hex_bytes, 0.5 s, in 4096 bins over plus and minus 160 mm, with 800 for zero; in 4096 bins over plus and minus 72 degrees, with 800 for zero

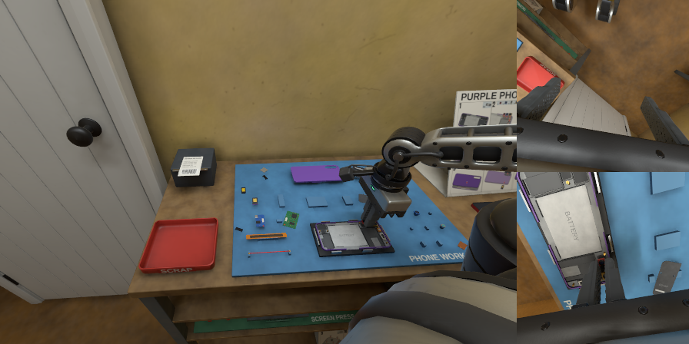R 267 429 340, 0 100 0, -6 0 100, 8. L -272 172 42, 0 100 0, -82 0 -57, 110. Base. Head -35 39. Camera 477, 0 64 77, 100 0 0

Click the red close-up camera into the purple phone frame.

7F97FB85F800800800F3C800800800800800800000800800800800800
